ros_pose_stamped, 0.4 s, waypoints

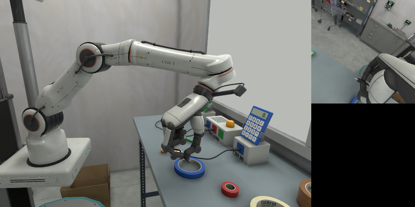R 595 -258 87, 4 -10 -99, -96 -27 -1, 0, tips 24 54 153, 27 79 156, 9 62 94, -14 58 84, -31 58 75. Base. Camera 493 -757 401, 4 96 -27, 100 -4 0
pose: {position: {x: 0.5951, y: -0.2579, z: 0.0869}, orientation: {x: 0.794, y: -0.605, z: 0.048, w: 0.030}}
gripper: {position: 0.0000}
thumb: {thumb_x: 0.0243, thumb_y: 0.0544, thumb_z: 0.1532}
index: {index_x: 0.0271, index_y: 0.0786, index_z: 0.1556}
middle: {middle_x: 0.0091, middle_y: 0.0618, middle_z: 0.0937}
ring: {ring_x: -0.0138, ring_y: 0.0580, ring_z: 0.0836}
little: {little_x: -0.0305, little_y: 0.0580, little_z: 0.0755}
base: {forward: 0.0000, left: 0.0000, turn_left: 0.000}

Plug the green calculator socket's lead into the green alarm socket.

pose: {position: {x: 0.6103, y: -0.2238, z: 0.1607}, orientation: {x: 0.877, y: -0.478, z: 0.050, w: 0.027}}
thumb: {thumb_x: 0.0276, thumb_y: 0.0756, thumb_z: 0.1414}
index: {index_x: 0.0305, index_y: 0.0566, index_z: 0.1420}
middle: {middle_x: 0.0091, middle_y: 0.0628, middle_z: 0.0901}
ring: {ring_x: -0.0148, ring_y: 0.0592, ring_z: 0.0800}
little: {little_x: -0.0305, little_y: 0.0589, little_z: 0.0728}
base: {forward: 0.0002, left: 0.0000, turn_left: 0.000}
